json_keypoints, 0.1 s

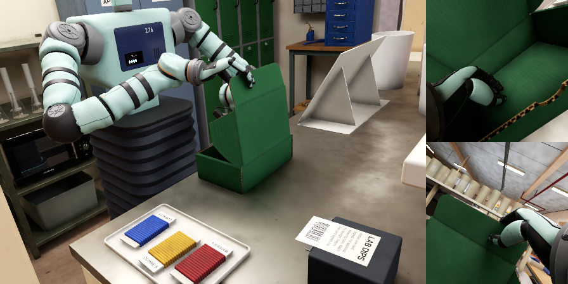R 518 -26 260, 65 41 -64, 70 1 71, 0, tips 14 33 104, 18 48 105, 4 44 105. L 464 60 16, 6 -20 -98, -100 -1 -6, 9, tips 13 -28 104, 18 -51 106, 4 -50 105. Base. Camera 1008 -653 456, -65 65 -39, 73 68 -9
{"right": {"points": [440.2, -75.2, 336.6, 511.0, -26.0, 252.5, 525.0, -25.8, 266.7], "thumb": [13.8, 33.1, 103.7], "index": [17.8, 47.6, 105.1], "middle": [3.6, 43.8, 105.0]}, "left": {"points": [456.2, 84.1, 133.1, 449.0, 59.6, 15.0, 478.4, 59.8, 16.8], "thumb": [12.9, -28.5, 104.4], "index": [17.6, -50.6, 105.5], "middle": [4.0, -50.4, 104.7]}, "base": [0.0, 0.0, 0.000]}

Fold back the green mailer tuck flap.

{"right": {"points": [424.5, -78.8, 307.9, 507.1, -26.3, 237.7, 518.6, -26.3, 254.1], "thumb": [17.8, 67.5, 82.2], "index": [15.9, 21.1, 90.2], "middle": [4.6, 33.2, 98.0]}, "left": {"points": [456.2, 83.2, 125.8, 446.7, 58.4, 7.6, 479.1, 58.7, 9.4], "thumb": [13.1, -25.8, 105.2], "index": [17.6, -49.8, 105.5], "middle": [3.0, -52.3, 106.7]}, "base": [0.1, 0.0, 0.000]}
